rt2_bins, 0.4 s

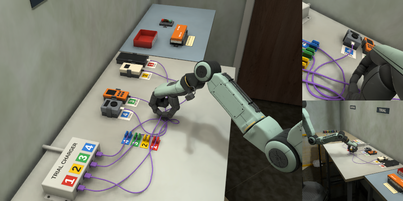R 660 13 872, 3 14 -99, 96 28 7, 0, tips 22 47 129, 25 63 132, 8 54 77, -14 52 68. Base. Camera 84 643 1620, 56 -55 -62, -70 -71 1

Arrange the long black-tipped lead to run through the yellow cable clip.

0 145 136 126 128 127 144 255 127 127 128 128 128 128 128 128 129 128 128 129 128 128 128
